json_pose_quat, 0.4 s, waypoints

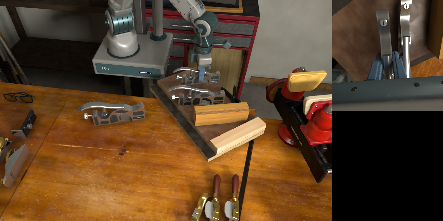R 318 393 154, 1 0 -100, 97 24 1, 16. Camera 1214 401 876, -68 -11 -72, -16 99 -1
{"arm": {"position": [0.318, 0.393, 0.154], "rotation": [0.002, 0.618, 0.786, 0.002], "gripper": 0.016}}

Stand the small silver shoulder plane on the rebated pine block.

{"arm": {"position": [0.369, 0.434, 0.211], "rotation": [0.002, 0.615, 0.789, 0.002], "gripper": 0.000}}
